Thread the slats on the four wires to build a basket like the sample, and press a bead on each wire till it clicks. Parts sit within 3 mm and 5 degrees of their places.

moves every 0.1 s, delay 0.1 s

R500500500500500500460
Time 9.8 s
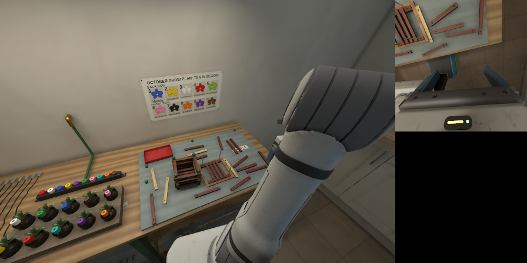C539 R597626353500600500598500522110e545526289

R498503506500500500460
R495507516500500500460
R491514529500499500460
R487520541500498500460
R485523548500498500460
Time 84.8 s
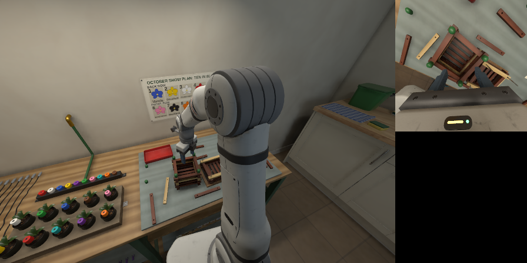C539 R483641364500600500561500580066e514527296

R474498483500519500500
R474499483500519501500
R474500483499519501500
R474500483499519500500
R474501484500519500500
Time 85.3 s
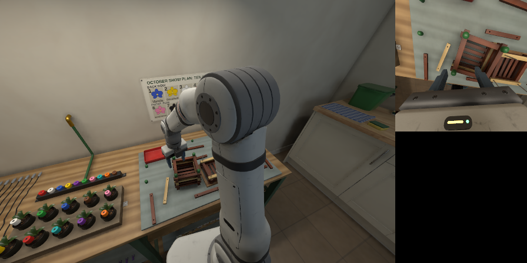C539 R469640355500600500584500554066e511527293

R474502483500519500500
R475504483500519501500
R475506484500519501500
R475510484500519501500
R476517484499518500500
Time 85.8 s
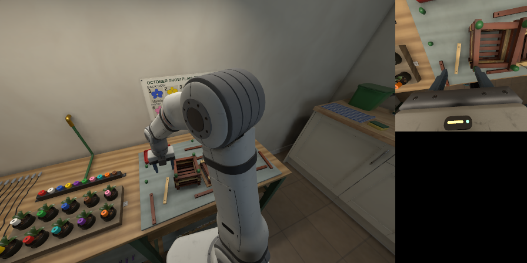C539 R455643346500600501598500522066e505527292

R481531487499514500500
R487544492500509500500
R494550496
R498549498500501501500
R500539499
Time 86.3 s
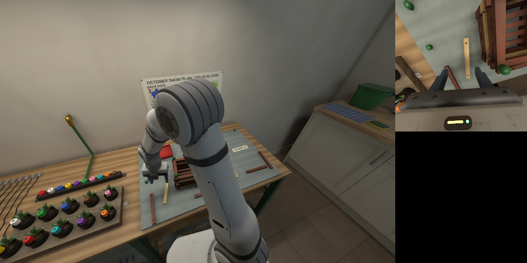C539 R449665342500600500600500507066e492535302

R501526500
R500512500
R500504500
hold
hold
R500505500
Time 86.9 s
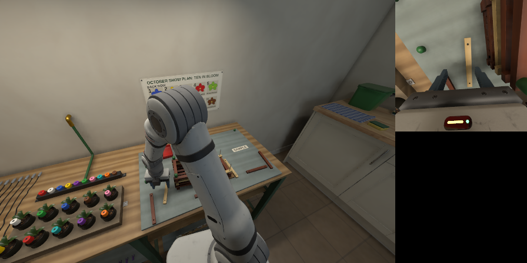C539 R449672342500600500600500507066e488538305

R500512500
R500517500
R500518500
R501515500
R500510500
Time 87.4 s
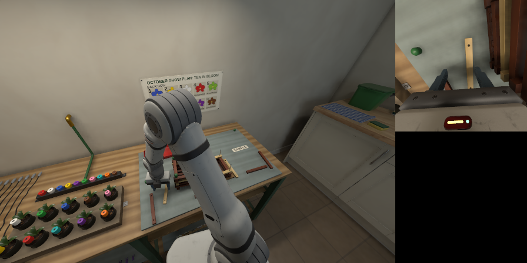C539 R449679342500600500600500507066e484542309

R500505500
hold
hold
hold
R500499500500500500460
R500500500500500500460
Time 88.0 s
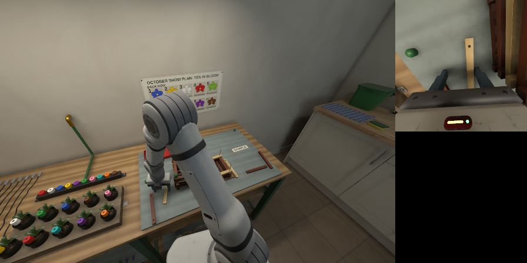C539 R449681342500600500600500507066e483542310

R500500500500500500460
R500500500500500500460
R500499500500500500460
R500500500500500500460
hold
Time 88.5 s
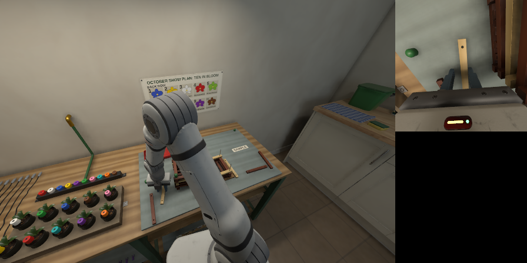C539 R449681342500600500600500507028e483542310

R500500500
hold
hold
R500494500
R500484500
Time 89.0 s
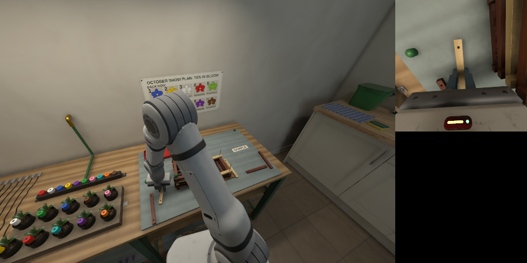C539 R449681342500600500600500507015e484542310

R500470499
R500456499
R502448501
R506446502500498500500
R513449506500497500500
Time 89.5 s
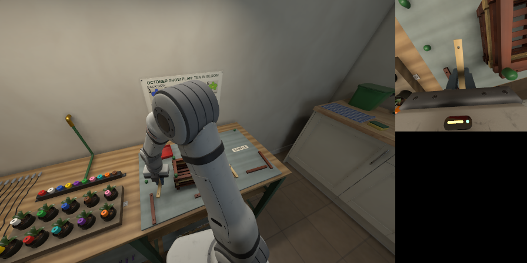C539 R450658343499600500600501508015e496532298

R523454510500495499500
R533462514500494499500
R541470517500494500500
R546479519500494500500
R549486520500494499500
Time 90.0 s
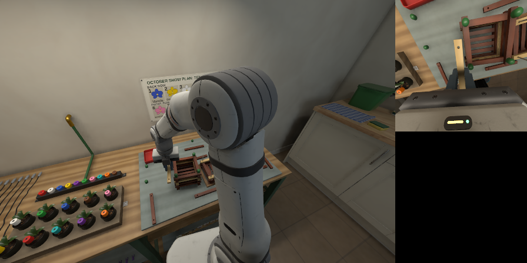C539 R468639350499600500598501518015e512525289

R550491521500494499500
R551494522500494499500
R552499521500494499500
R551503521500493499500
R547511520501494499500
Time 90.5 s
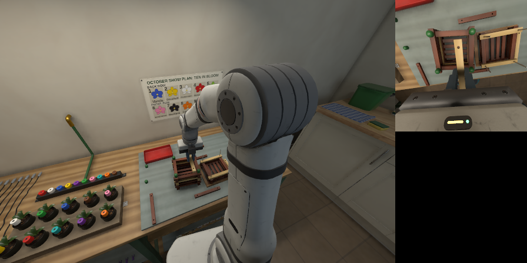C539 R495637361499600499596501529015e520525290

R542522518501495499500
R530528513500496499500
R516528507
R506520503
R501510500501499500500
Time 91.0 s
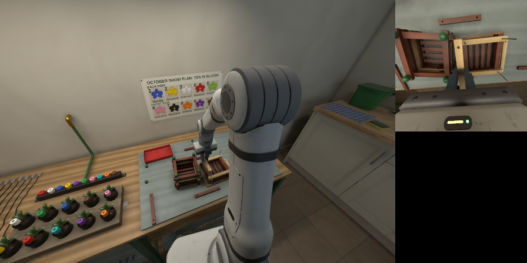C539 R508649367500600499594500535015e521527299

R500502500
R500500500500500500500
hold
hold
R506500503
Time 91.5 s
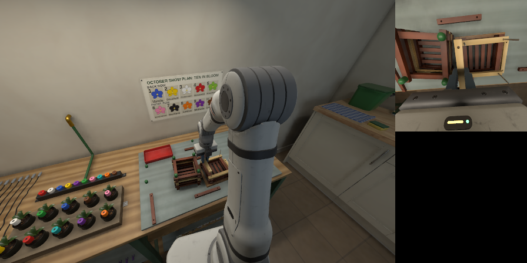C539 R508649367500600500594500535015e521527300

R512501505500499500500
R510503504
R504505502
R500507500
R500509500
